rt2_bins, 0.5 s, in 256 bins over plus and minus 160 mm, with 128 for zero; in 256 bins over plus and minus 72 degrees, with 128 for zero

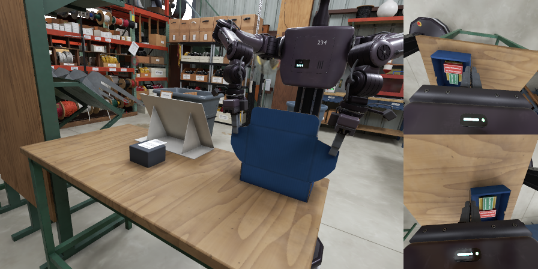R 561 -158 204, -2 14 -99, -100 2 3, 2. L 563 171 204, -3 -14 -99, 100 2 -3, 2. Base. Camera 1330 159 427, -82 -50 -29, -54 84 6

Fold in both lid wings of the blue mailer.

0 107 136 129 126 127 70 255 107 120 129 130 127 185 254 128 128 128
